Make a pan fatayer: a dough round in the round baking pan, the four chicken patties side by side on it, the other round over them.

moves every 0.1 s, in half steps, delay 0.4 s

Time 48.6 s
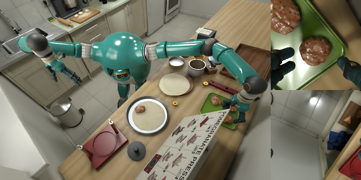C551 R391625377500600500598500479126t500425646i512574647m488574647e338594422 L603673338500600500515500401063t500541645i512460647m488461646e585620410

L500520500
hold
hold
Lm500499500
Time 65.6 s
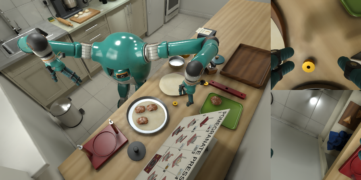C551 R391625377500600500598500479126t500425646i512574647m488574647e338594422 L554669365499600500516501401066t500542645i512459647m488459646e591626425

L605508504e502504523
L599516503e501504516
L581522504
L556522504
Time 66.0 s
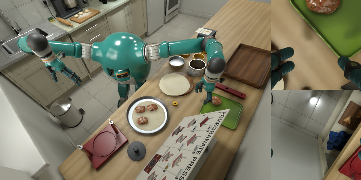C551 R391625377500600500598500479126t500425646i512574647m488574647e338594422 L577669366499600500515500401066t500542645i512459647m488459646e594632434

L528514501
L508504499
hold
hold
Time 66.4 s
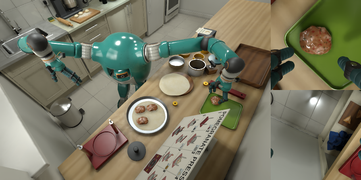C551 R391625377500600500598500479126t500425646i512574647m488574647e338595422 L596672367499600500515500401066t500542645i512459647m488459646e594633438

hold
L502524500
L504544501
L504546503
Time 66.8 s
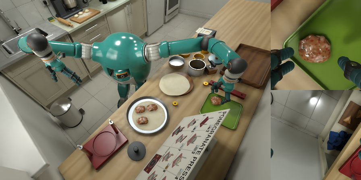C551 R391625377500600500598500479126t500425646i512574647m488574647e338595422 L599673367500600500515500401066t500542645i512459647m488459646e594633439

L504534503
L502518500
L500506500
hold
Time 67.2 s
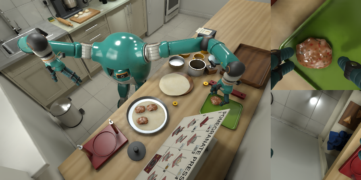C551 R391625377500600500598500479126t500425646i512574647m488574647e338595422 L599679367500600500515500401066t500542645i512459647m488459646e594634440

hold
Lt500491500i500508500m500508500
Lt500488500i500512500m500512500
Lt500488500i500512500m500512500
Lt500488500i500512500m500512500
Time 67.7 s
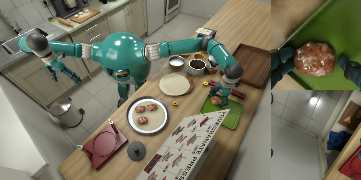C551 R391625377500600500598500479126t500425646i512574647m488574647e338595422 L599683367500600500515500401066t500542645i512459647m488459646e594635441

Lt500497500i500502500m500502500
Lt500496499i500503499m500502499
Lt500496499i500503499m500503499
Lt500495499
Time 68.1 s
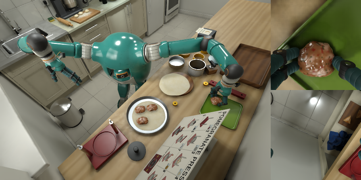C551 R391625377500600500598500479126t500425646i512574647m488574647e338595422 L599683368500600500515500401046t500532646i512469647m488469647e594635441

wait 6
L498488500
L492468499
L479448494
L459434489
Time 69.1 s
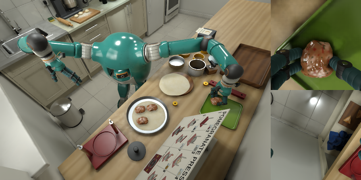C551 R391625377500600500598500479126t500425646i512574647m488574647e338595422 L599683367500600500515500401039t500528646i512472647m488472646e594635441

L436438483
L417456477
L405474475
L403478475
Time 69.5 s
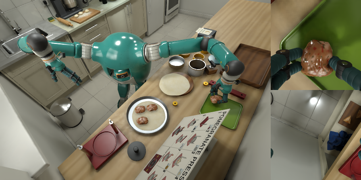C551 R391625377500600500598500479126t500425646i512574647m488574647e338595422 L596675367500600500515500401038t500528645i512473647m488472646e594634439

L401480475e489472456
L403484477i500502500e486468453
L401490477
L403494475
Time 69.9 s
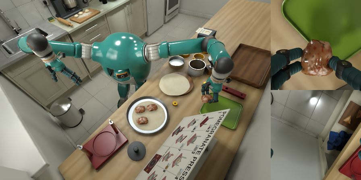C551 R391625377500600500598500479126t500425646i512574647m488574647e338595422 L578666362500600500515500401038t500527645i512473647m488473646e593631432

L401498475m500502500
L401504477500498502500
L403510477
L403514475t500497500
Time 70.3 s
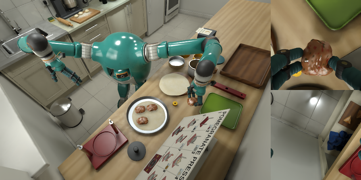C551 R391625377500600500598500479126t500425646i512574647m488574647e338594422 L557663357501600500515500401037t500527645i512473647m488473646e590624422

L403518475i500502500
L403522475m500502500
L406524478t500497499i500503499
L410528478m500503500e444484439
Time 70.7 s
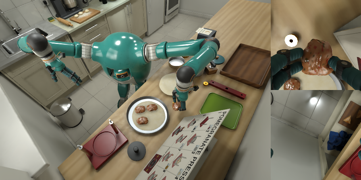C551 R391625377500600500598500479126t500425646i512574647m488574647e338594422 L536664351500600500516500401037t500527645i512474647m488473646e584618409

L428536481e456496452
L453548488i500502500
L477550494
L490544498
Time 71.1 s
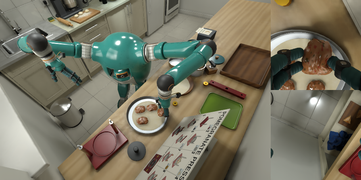C551 R391625377500600500598500479126t500425646i512574647m488574647e338594422 L515669346500600500515500401034t500526645i512475647m488474647e573611396

L496530499
hold
L500502500
Lt500498500
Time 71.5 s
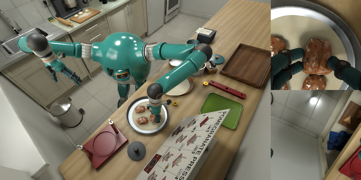C551 R391625377500600500598500479126t500425646i512574647m488574647e338594422 L506678344500600500515500401033t500525645i512475647m488475647e565611387

hold
R511504498500494502500t500508500i500492500m500492500 Lt500499500i500501500m500501500
R527512497501484504500t500512500i500488500m500488500 Lt500505500i500495500m500495500
R546518494501474508500t500511500i500489500m500489500 L502488500t500512500i500489500m500489500
R558524492500468510500t500509499i500490499m500490499 L502464500t500513500i500487500m500488500
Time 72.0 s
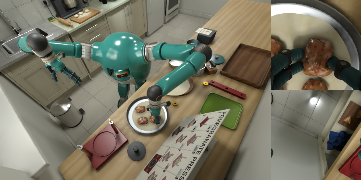C551 R391625377500600500598500479126t500425646i512574647m488574647e338594422 L506681344500600500515500401033t500525645i512475647m488475647e565611387

R564526493500464510500t500507500i500489500m500489500 L505436507494500499500i500491500
R564526495500462510500t500506500i500489500m500489500e546492457 L507416519486500498500
R562526495498464510500t500506500i500488500m500488500e547492462 L516410535482500497500
R562524495498464510500t500507500i500489500m500489500e549494462 L526416551482500497500
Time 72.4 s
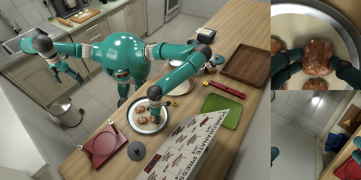C551 R396627376497600500599503489109t500436646i512562647m488562647e341594418 L506680344500600500515500401042t500530646i512471647m488471647e565611387

R564526493498464510500t500507500i500489500m500489500e549498462 L532424562482500497500
R564526493496464510500t500508500i500488500m500488500e551498464 L535430567482502497500
R558524494497466508500t500509500i500488500m500488500e548500470 L532440562486500498500
R548518494497472506500t500509500i500488500m500488500 L524454549489500496500
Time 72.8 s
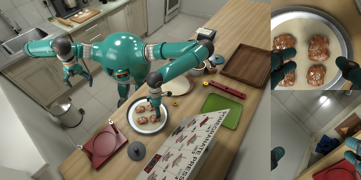C551 R409633374489599498598511516088t500444646i512550647m488550647e351592408 L508664348501600491515491402059t500539645i512463647m488463647e570609393

R531514495497482504500t500509500i500489500m500489500 L515470531492500497500
R514506498498492502500t500510500i500494500m500494500 L506486513
Rt500512500i500496500m500496500
Rt500512500
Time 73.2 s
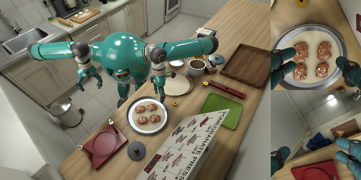C551 R422638373483598493589518541065t500453646i512536647m488536647e362592401 L515649361502597477515477404060t500539645i512463647m488462647e579611403

Rt500507498i500493498m500493498
Rt500503500i500499500m500499500
Rt500502500i500501500m500501500 B500499505
B499498515
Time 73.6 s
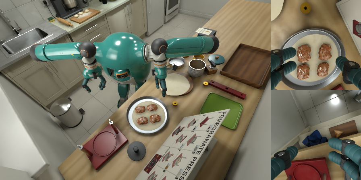C551 R426640372482598490585521548044t500465646i512526647m488526647e366592398 L517645365504596474515474405060t500539645i512463647m488462647e580613405

L500500500 B498496527
B497494538
B497492548
B496490557
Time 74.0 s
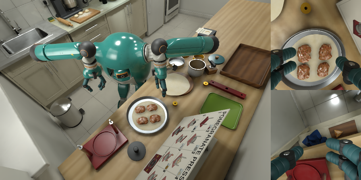C551 R427640372482598490585521549034t500473645i512524646m488524646e366592398 L517645365504597474515474405060t500539645i512463647m488462647e580612406

B496489565
B495488571
B495487575
B495487578
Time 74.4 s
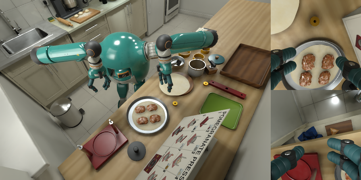C551 R435640371483598488579521557034t500474646i512525647m488525647e371592390 L526645374507597475525474407060t500539645i512463647m488462647e584613421

B496487579
B496487578
B495487576
B495488572
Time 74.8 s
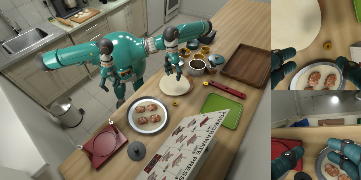C551 R450640371486598485566521572034t500474646i512525647m488525647e384592377 L539645393512597477544474414060t500539645i512463647m488462647e586613451

B496489565
B496491558
B497492549
B498494539
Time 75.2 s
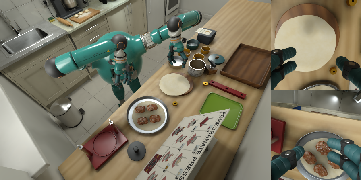C551 R467640375490598482547521586034t500474646i512525647m488525647e402592365 L548645416517597480563474427060t500539645i512463647m488462647e580613484

B498495528
B499497516
hold
hold
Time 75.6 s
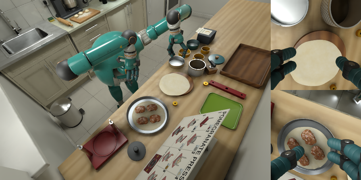C551 R479640381493598481531521593034t500474646i512525647m488525647e416592360 L552645436520597483575474439060t500539645i512463647m488462647e571613508

R514506517496482501500 B500500500
R526510538491464501500
R535514554488450501500
R540516560487444499500
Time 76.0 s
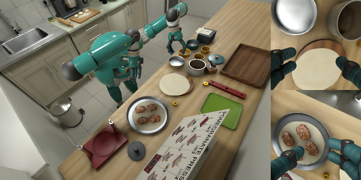C551 R483640383494598480526521594034t500474646i512525647m488525647e421592358 L552645442521596484578474443060t500539645i512463647m488462647e568613515

R543518562487440499500e551498528
R543518562489438498500e545498527
R542518563489438495500e542502525
R542518563488438494500
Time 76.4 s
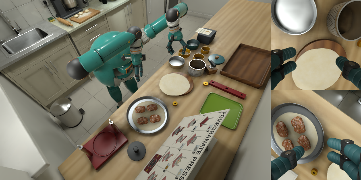C551 R488642389499597474504526597034t500474646i512525647m488525647e428592361 L552645442521597485578474443060t500539645i512463647m488462647e568612515

R542518561487438492500
R542518561489438491500
R542518561493440490500
R541518559493440490500
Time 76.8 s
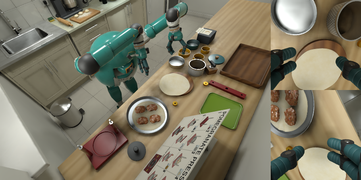C551 R497646403514594469462534586034t500474646i512525647m488525647e438592366 L552645442521597485578474443060t500539645i512463647m488462647e568612515

R541522555494440487500e518520502
R538526544495442489500
R529530524496452491500
R519530506499464491500
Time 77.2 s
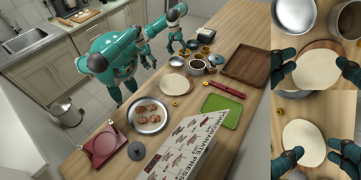C551 R507649416533590472431544558034t500474646i512525647m488525647e446595370 L552645442521597485578474443060t500539645i512463647m488462647e568612515

R509520499499480496500
R503506498
R500500500
hold
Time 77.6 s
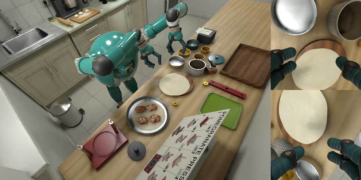C551 R515655426549586485417551524034t500474646i512525647m488525647e450601369 L552645442521597485578474443060t500539645i512463647m488462647e568613515

R502504499
R510520498
R519540496
R527560496
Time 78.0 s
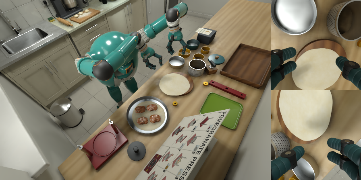C551 R516657426552585490417553516034t500474646i512525647m488525647e449604367 L552645442521597485578474443060t500539645i512463647m488462647e568613515

R531570495
R529566497
R520558498
R512546499
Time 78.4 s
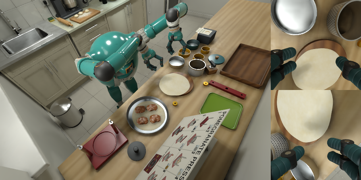C551 R518661425552585490417553516034t500474646i512525647m488525647e451606367 L552645442521597485578474443060t500539645i512463647m488462647e568613515

R506536498
R502520499
hold
hold
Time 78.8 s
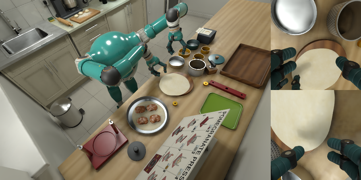C551 R524674425552585490417553516034t500474646i512525647m488525647e456615367 L552645442521597485578474443060t500539645i512463647m488462647e568613515

R500500500
R500504500
R502508499
R500510500
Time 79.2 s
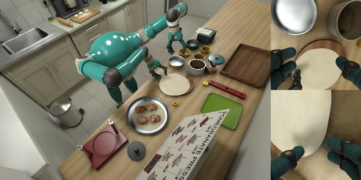C551 R525680425552585490417553516034t500474646i512525647m488525647e457618367 L552645442521597485578474443060t500539645i512463647m488462647e568613515

R500510500
R500512500
R500512500
R500500500
hold
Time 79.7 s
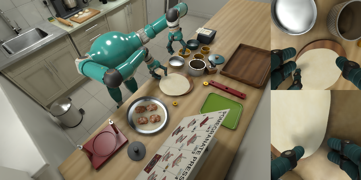C551 R525682425552585490417553516034t500474646i512525647m488525647e457619367 L552645442521597485578474443060t500539645i512463647m488462647e568613515

hold
hold
hold
hold
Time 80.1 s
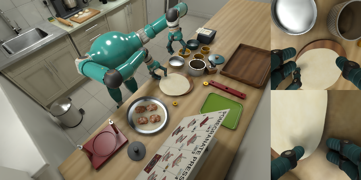C551 R525683425552585490417553516032t500474646i512524646m488524646e457620367 L552645442521597485578474443060t500539645i512463647m488462647e568613515

R510500493
R519500485
R516500477502502499500
R507500471
R497498468499498498500
R493498469499494498500
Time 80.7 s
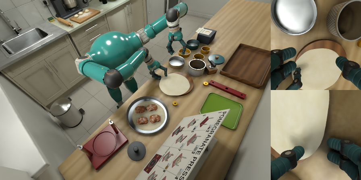C551 R526683424552585490417553516034t500474646i512525646m488525646e457620367 L552645442521597485578474443060t500539645i512463647m488462647e568613515

R494498467500490500500
R496498466500486500500
R494496467500484500500
R495492469500480500500
